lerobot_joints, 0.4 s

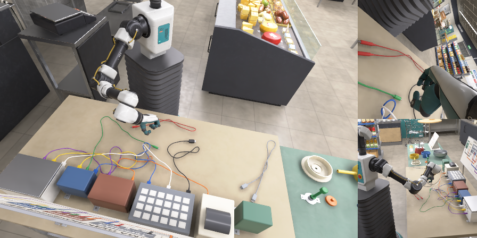R joints 21 53 95 94 -94 -96, 457 -377 109, 37 8 -93, -22 98 0, 6, tips 18 32 106, 18 62 107, 6 43 74, -10 40 66, -21 39 59. Torso joints 328. Base. Camera 957 -724 910, -45 48 -75, 67 74 7
{"j1.pos": 21.2, "j2.pos": 52.8, "j3.pos": 95.2, "j4.pos": 94.0, "j5.pos": -94.2, "j6.pos": -96.3, "grip.pos": 6, "thumb_x.pos": 17.5, "thumb_y.pos": 31.6, "thumb_z.pos": 106.4, "index_x.pos": 18.2, "index_y.pos": 62.0, "index_z.pos": 107.5, "middle_x.pos": 6.1, "middle_y.pos": 43.2, "middle_z.pos": 74.1, "ring_x.pos": -9.6, "ring_y.pos": 40.0, "ring_z.pos": 66.2, "little_x.pos": -20.9, "little_y.pos": 39.5, "little_z.pos": 59.5, "t1.pos": 327.8, "forward.pos": 0.0, "left.pos": 0.0, "turn_left.pos": 0.0}

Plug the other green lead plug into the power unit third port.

{"j1.pos": 21.1, "j2.pos": 52.7, "j3.pos": 96.6, "j4.pos": 93.6, "j5.pos": -94.1, "j6.pos": -95.1, "grip.pos": 6, "thumb_x.pos": 17.6, "thumb_y.pos": 31.2, "thumb_z.pos": 107.2, "index_x.pos": 18.1, "index_y.pos": 62.4, "index_z.pos": 107.5, "middle_x.pos": 6.0, "middle_y.pos": 43.2, "middle_z.pos": 74.2, "ring_x.pos": -9.7, "ring_y.pos": 40.6, "ring_z.pos": 65.8, "little_x.pos": -20.7, "little_y.pos": 39.5, "little_z.pos": 59.6, "t1.pos": 327.8, "forward.pos": 2.8, "left.pos": -55.2, "turn_left.pos": 6.1}
